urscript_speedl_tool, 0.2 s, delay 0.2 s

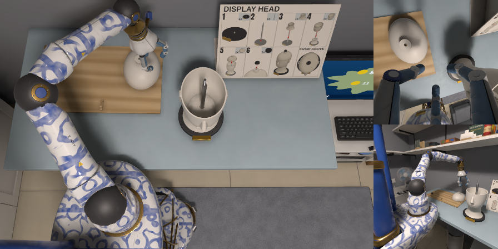R -117 1000 596, 19 98 1, 74 -14 -66, 52, tips 0 -34 147, 29 17 146, -30 17 146. Base. Camera 1213, 0 94 33, 100 0 0

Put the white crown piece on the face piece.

speedl(in_tool([-0.006, -0.154, 0.089, 0.12, -0.14, 0.75]), a=5)
rq_move(162)
set_thumb([0.000, 0.000, 0.000])
set_index([0.000, 0.000, 0.000])
set_middle([0.000, 0.000, 0.000])
set_base([0.000, 0.000, 0.00])
